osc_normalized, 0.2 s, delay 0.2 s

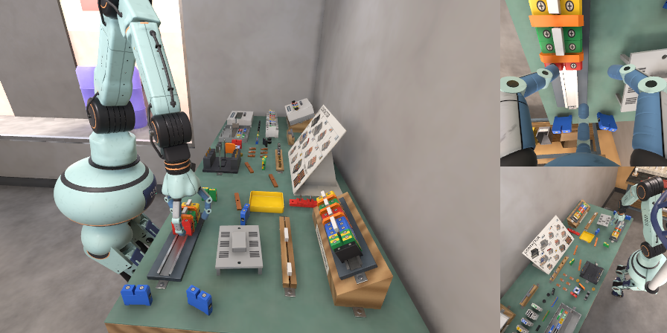R 252 -315 908, 5 -3 -100, 78 -63 6, 75, tips 0 -46 147, 39 23 147, -39 22 146. Base. Camera 369 -856 1328, 8 90 -44, 100 -8 1

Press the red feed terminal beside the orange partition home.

[0.003, -0.002, -0.048, 0.000, 0.000, 0.000, -0.05, 0.000, 0.000, 0.000, 0.000, 0.000, 0.000, 0.000, 0.000, 0.000, 0.000, 0.000, 0.000]
